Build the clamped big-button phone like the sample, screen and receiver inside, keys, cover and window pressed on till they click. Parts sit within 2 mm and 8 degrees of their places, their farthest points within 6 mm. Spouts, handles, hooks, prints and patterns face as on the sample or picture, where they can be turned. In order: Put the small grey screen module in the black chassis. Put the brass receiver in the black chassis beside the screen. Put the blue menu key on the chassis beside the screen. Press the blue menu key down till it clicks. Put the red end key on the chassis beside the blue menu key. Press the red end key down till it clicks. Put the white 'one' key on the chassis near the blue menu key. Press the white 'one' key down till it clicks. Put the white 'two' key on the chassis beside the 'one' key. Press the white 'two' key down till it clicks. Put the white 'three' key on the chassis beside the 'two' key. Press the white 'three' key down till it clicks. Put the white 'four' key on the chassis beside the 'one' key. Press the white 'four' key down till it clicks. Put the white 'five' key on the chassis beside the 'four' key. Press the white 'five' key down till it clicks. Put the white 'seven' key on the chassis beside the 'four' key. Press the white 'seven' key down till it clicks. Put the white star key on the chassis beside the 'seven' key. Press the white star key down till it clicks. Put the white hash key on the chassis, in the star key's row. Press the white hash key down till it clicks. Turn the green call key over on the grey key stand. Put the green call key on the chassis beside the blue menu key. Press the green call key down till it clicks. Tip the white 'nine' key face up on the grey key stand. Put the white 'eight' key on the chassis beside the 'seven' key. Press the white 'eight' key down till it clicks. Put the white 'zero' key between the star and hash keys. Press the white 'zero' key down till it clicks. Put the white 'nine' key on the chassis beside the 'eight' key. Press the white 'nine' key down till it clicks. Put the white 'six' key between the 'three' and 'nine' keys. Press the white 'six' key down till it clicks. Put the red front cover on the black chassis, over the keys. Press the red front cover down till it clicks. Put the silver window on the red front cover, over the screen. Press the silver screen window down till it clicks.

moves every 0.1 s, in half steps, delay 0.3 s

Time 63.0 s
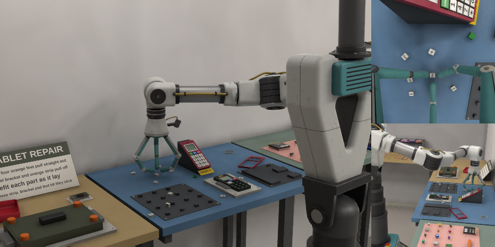C515 R472653649500600500508500400022t500483667i515509667m485508668e564580636

R498512498
R500508498
hold
hold
hold
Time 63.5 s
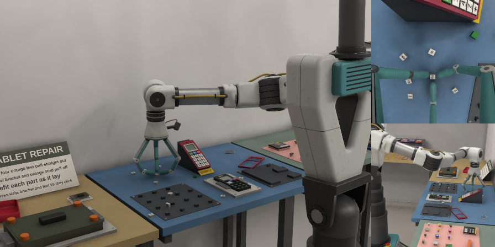C515 R472656649500600500508500400022t500483667i515509667m485508668e564581635

Rt500505500i496498500m504497500
hold
Rt500505500i496498500m504498500
Rt500505500i496497500m505498500
Rt500505500i496497500m505498500
Rt500505500i500500501m501500500
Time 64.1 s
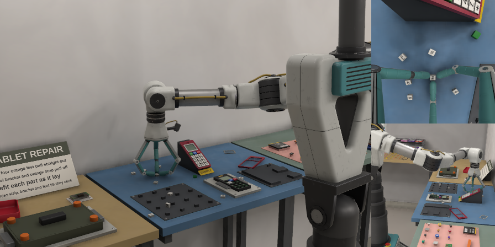C515 R472657649500600500508500400015t500486667i512507667m488506668e564581635

Rt500500499i498499498m502499498
hold
hold
hold
hold
